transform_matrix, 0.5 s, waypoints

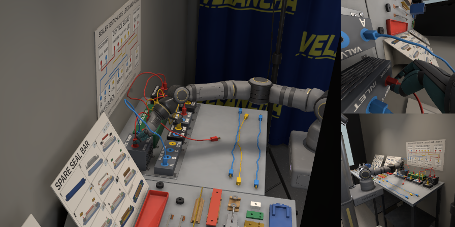R 715 180 108, 70 0 -71, 0 100 -1, 5, tips 12 28 104, 13 53 106, 5 38 53. Base. Camera 342 1654 969, 15 -88 -44, -98 -19 3
matrix: -0.712 -0.002 0.702 0.715 -0.005 1.000 -0.002 0.180 -0.702 -0.005 -0.712 0.108; gripper: 0.005; thumb: 0.012 0.028 0.104; index: 0.013 0.053 0.106; middle: 0.005 0.038 0.053
base: 0.000 0.000 0.000

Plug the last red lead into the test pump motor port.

matrix: -0.707 0.005 0.707 0.715 0.007 1.000 0.000 0.180 -0.707 0.005 -0.707 0.109; gripper: 0.013; thumb: 0.013 0.023 0.104; index: 0.013 0.058 0.105; middle: 0.005 0.037 0.059
